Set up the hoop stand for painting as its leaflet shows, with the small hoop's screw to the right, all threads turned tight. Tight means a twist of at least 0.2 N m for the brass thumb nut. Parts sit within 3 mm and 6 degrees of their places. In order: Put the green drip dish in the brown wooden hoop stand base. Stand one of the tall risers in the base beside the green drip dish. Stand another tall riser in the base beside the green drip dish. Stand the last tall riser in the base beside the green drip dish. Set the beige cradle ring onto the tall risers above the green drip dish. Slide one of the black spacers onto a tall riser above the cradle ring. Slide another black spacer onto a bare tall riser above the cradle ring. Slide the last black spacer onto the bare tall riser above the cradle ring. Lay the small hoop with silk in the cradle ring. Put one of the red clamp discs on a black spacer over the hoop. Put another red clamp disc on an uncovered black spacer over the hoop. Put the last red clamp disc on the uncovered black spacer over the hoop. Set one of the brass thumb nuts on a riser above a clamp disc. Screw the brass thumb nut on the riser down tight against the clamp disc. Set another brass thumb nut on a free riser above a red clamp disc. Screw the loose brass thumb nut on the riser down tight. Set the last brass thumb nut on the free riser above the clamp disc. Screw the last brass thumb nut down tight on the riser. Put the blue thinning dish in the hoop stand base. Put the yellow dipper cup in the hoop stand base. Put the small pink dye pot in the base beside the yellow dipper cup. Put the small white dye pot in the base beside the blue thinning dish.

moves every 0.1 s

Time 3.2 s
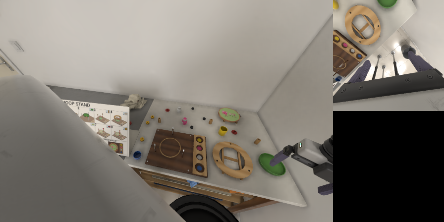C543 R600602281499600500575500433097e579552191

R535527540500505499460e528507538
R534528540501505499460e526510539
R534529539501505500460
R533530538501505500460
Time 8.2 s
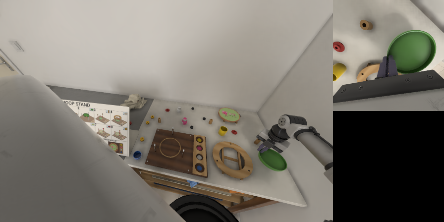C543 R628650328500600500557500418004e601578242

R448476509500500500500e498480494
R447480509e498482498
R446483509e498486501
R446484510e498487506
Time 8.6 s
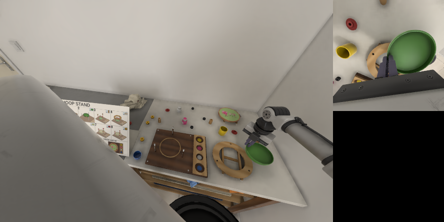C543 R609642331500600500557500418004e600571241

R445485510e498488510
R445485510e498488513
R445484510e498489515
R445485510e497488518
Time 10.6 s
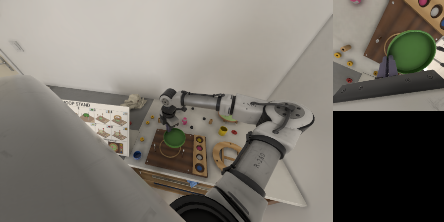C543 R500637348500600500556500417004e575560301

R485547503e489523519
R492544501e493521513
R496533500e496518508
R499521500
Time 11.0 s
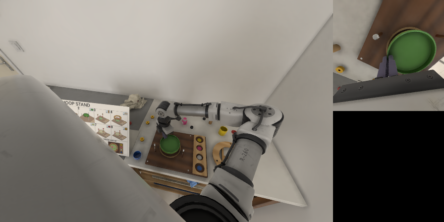C543 R495655349500600500556500417004e571569307

R500510500
hold
hold
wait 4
R501500500
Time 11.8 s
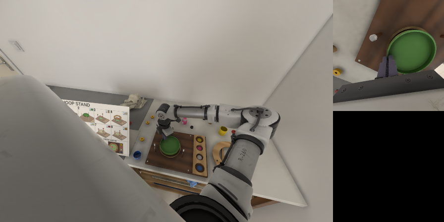C543 R495657349500600500556500417004e572571308

R501501499
R501503499
R501505499
R501505500
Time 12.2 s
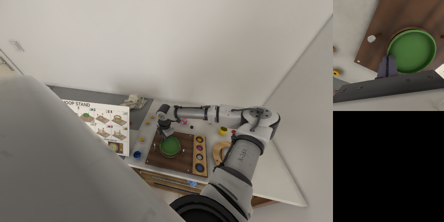C543 R495658349500600500556500417004e572571308

R500506500
R500506500
R500506500
R500504500
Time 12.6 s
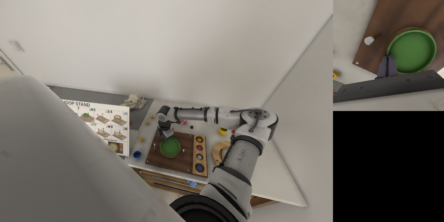C543 R496661349500600500556500417004e572573308

hold
hold
R500502500
R500504500
R500505500
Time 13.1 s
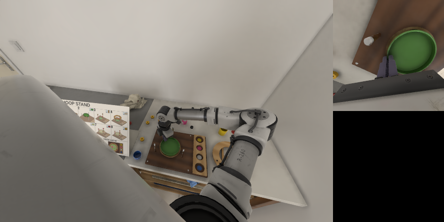C543 R495661349500600500556500417004e572573308

R500500500
hold
hold
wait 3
R500500500500500500515
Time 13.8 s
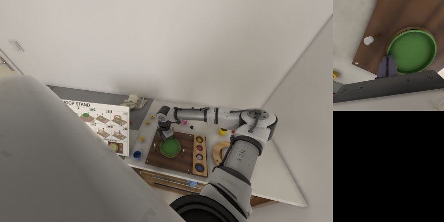C543 R495661349500600500556500417004e572573308

hold
hold
hold
hold
hold
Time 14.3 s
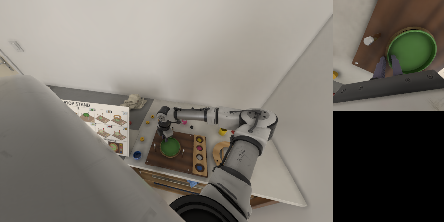C543 R495661349500600500556500417019e572573308

R500492500500500500523
R500484501
R499477505500499500500
R497475510
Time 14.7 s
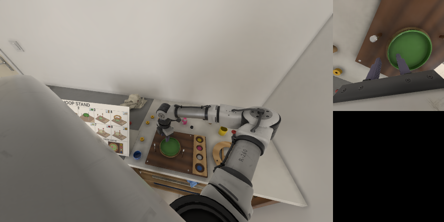C543 R495655349500600500556500417042e572571307

R494477518499498500500e490489507
R492480527500497500500
R489484537500497500500
R488488545500497500500
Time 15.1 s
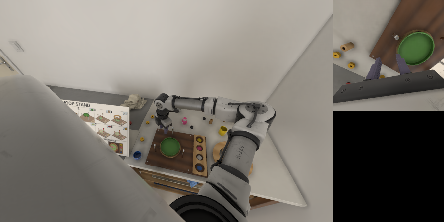C543 R492647360500600500559500419042e567568311

R487493551500497500500
R486497553500496500500e466508524
R486501551501496500500e463508524
R486505548501496499500e463510521
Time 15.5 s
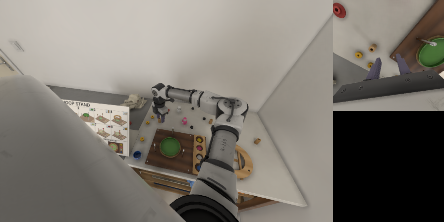C543 R487645378500600499562499422042e553571321

R490511537e470512516
R494515525501498500500
R498517512
R499514504
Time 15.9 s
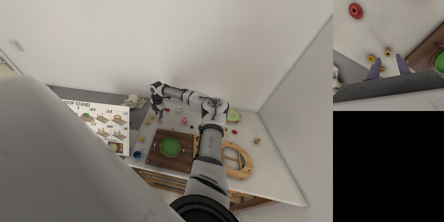C543 R483651391500600499565500424042e544576326

R500509501
hold
hold
hold
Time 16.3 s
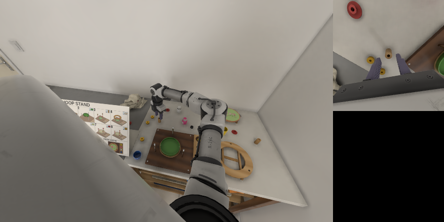C543 R483653391500600500565500424042e544578326

hold
R500506500
R501511500
R501516500
R501516500
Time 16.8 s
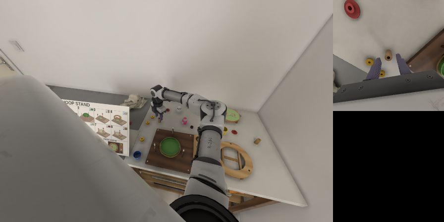C543 R483656391500600500565500424042e544580326

R500514500
R500509500
R500504500
hold
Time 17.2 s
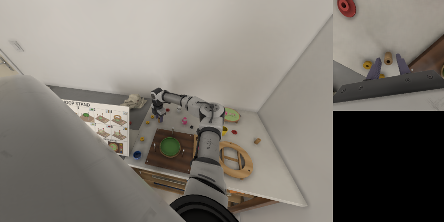C543 R484661391500600500565500424042e544582326

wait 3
R500500500500500500460
R500500500500500500460
R500500500500500500460
hold
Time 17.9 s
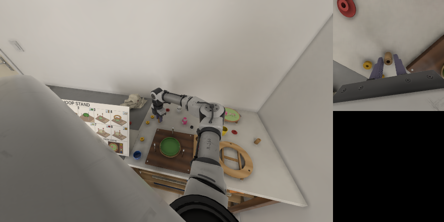C543 R484661391500600500565500424022e544582326

R500500500500500500471
hold
R500495500
R499486500e499488500
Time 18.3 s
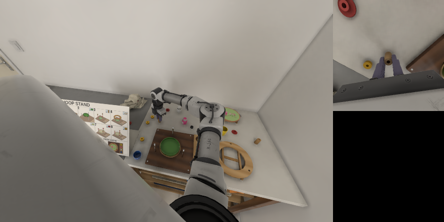C543 R484659391500600500565500424019e544582326

R501475499500499500500
R503465496500498500500
R507461491499497500500
R511463486499497500500
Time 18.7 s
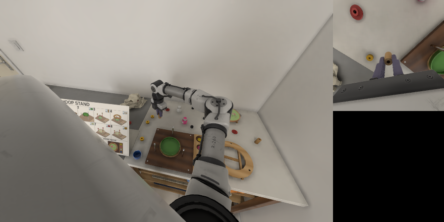C543 R485645389500600500568500426019e546574324

R514468480499497500500e521476487
R519471474500497500500e527477483
R524474468500497499500e533479477
R528478463499497500500e536482472
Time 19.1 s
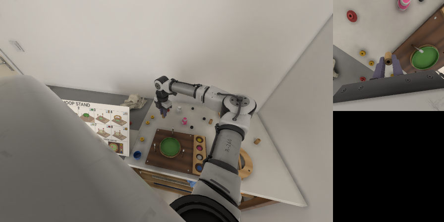C543 R494634378500600500571500429019e557566317

R530481460499497500500
R531485458499497500500
R528493461499497500500
R522502470499497500500
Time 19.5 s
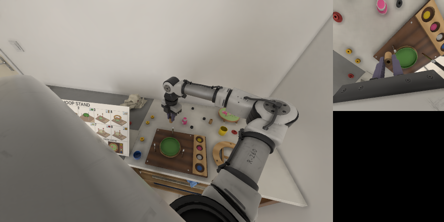C543 R506629363500600500574500432019e572561304

R514510482e515501485
R506514492e506501494
R502512498e502503499
R500507500500499500500
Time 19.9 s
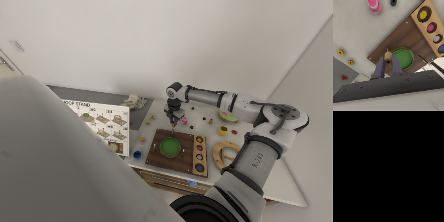C543 R508634359500600500574499433019e576562301

hold
hold
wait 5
R499501499
R498502499
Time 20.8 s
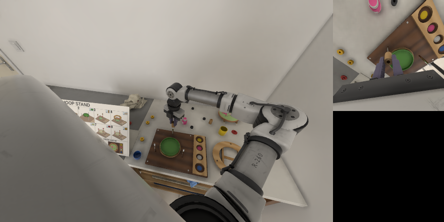C543 R508634359500600500575500434019e576562301

R499504499
R500504500
R500504500
R500504500
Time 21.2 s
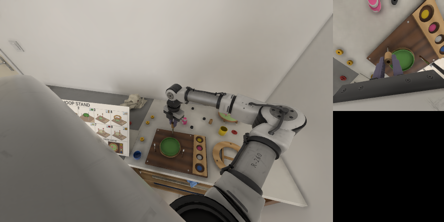C543 R508636359500600500575500434019e576563301

R500505500
R500504500
hold
hold
hold
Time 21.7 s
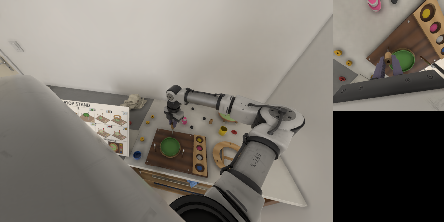C543 R508637359500600500575500434019e576564301

R500507500
R500516500
R500530500
R500538500e499516505
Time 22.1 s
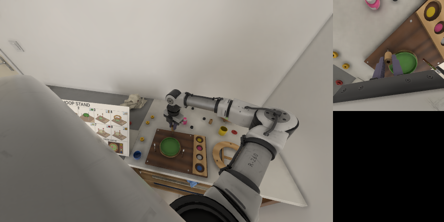C543 R508645359500600500575499434020e576567302

R500537500
R499528500
R499518500
R499511500500500500516
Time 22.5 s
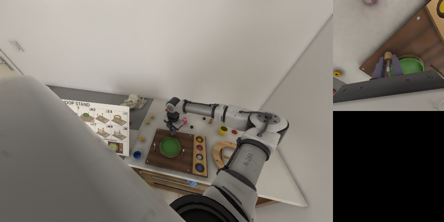C543 R508655359500600499575500434020e576573304

R500505500
hold
hold
hold
hold
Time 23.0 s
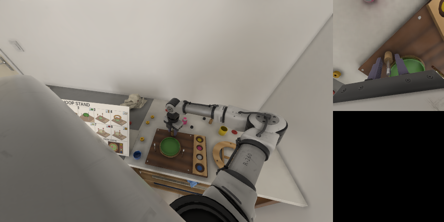C543 R508656359500600499575499434036e576574304

R500491500
R500480500
R500465500e501480495
R500457500500500500506e500474494
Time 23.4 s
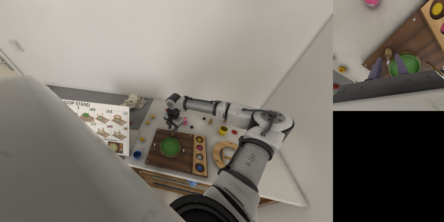C543 R508647359500600500575500434036e576570303

R505460502
R512471505
R528483511
R542492517
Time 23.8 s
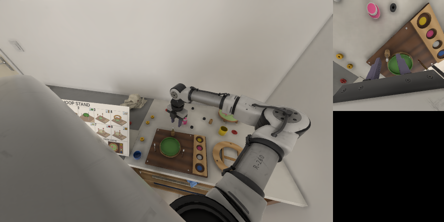C543 R515636362500600500575500434042e578564299

R552500520e513503485
R554505521e510505489
R554507521e509507490
R554507521e508510492
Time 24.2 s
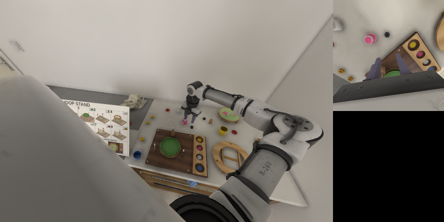C543 R536638371500600500575500434042e582566294

R554507521e505509496
R554507521e503510499
R553508521e501510501
R553507521e499511504
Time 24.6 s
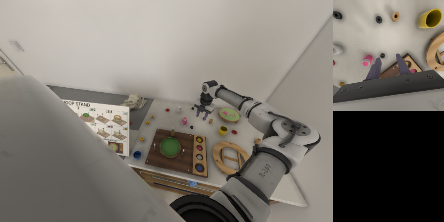C543 R558641380500600500575500434042e584570294

R553509521e496511509
R551512521
R543518518
R533522514
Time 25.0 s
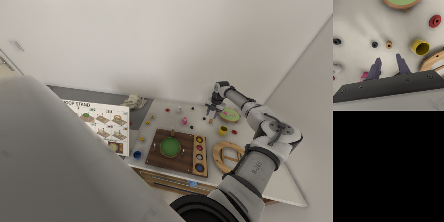C543 R577647388500600499575500434042e582576297

R519521508
R507517504
R500510500
hold
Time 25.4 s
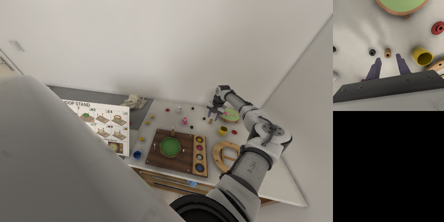C543 R580653389500600500575500434042e580581300

hold
hold
hold
R500506501
R500512502
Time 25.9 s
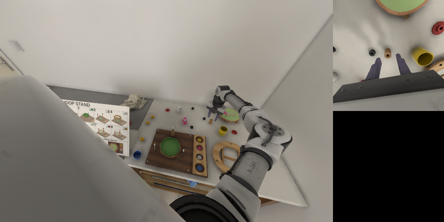C543 R580654389500600500575500434042e581581299

R500517502e498507504
R500517502e497507504
R500514501e498506502
R500510500e499504502
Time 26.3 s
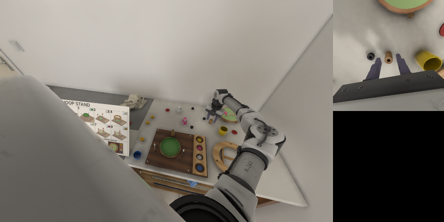C543 R580660390500600500575500434042e579585301

R500505500
hold
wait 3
R500500500500500500460
R500500500500500500460
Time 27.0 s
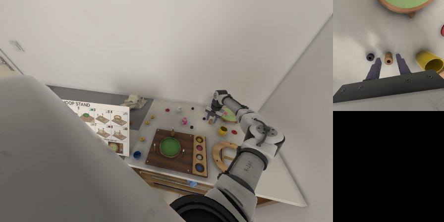C543 R580661390500600500575500434042e579585301

R500500500500500500460
R500500500500500500465
hold
hold
R500496500
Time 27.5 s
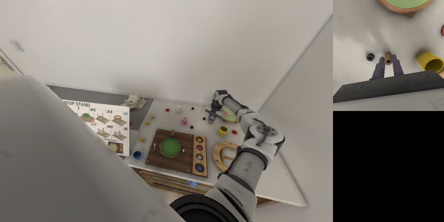C543 R580661390500600500575500434021e579585301

R500488500
R498479497
R493472492
R485469484
